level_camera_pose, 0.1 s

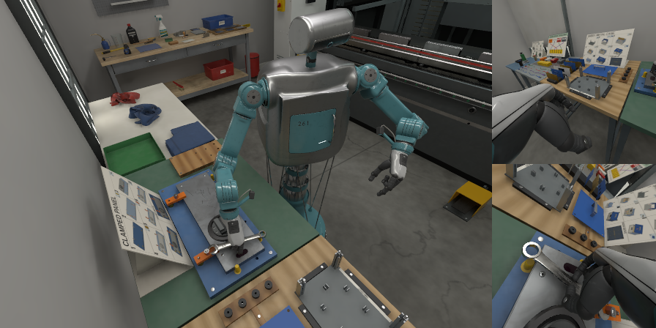R -85 793 496, -9 97 23, 17 25 -95, 5, tips 18 32 106, 19 58 108, 7 45 63. L 416 656 617, -50 87 0, -1 -1 100, 37, tips 15 -11 124, 15 -82 126, 6 -44 74. Base. Camera 828, -4 65 76, 100 7 0
R479698374491597523517525405005t500500500i500500500m500500500 L604664404450587500499499600037t500500500i500500500m500500500 B500500500

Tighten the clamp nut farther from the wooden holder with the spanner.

R479698374491597523517525405000t500503497i500494498 Li501501500
